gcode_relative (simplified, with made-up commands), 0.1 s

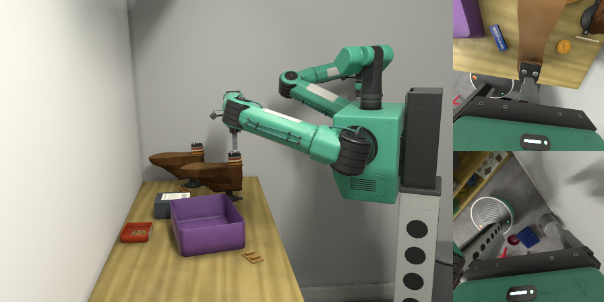R 171 -552 1141, 0 0 -100, 0 -100 0, 110. L 632 -118 1022, 0 0 -100, 47 -88 0, 0. Base. Camera -156 1554 1469, 43 -87 -24, -90 -44 -4

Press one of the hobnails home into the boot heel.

T2 G91 G1 X-3.3 Y-2.2 Z-1.0
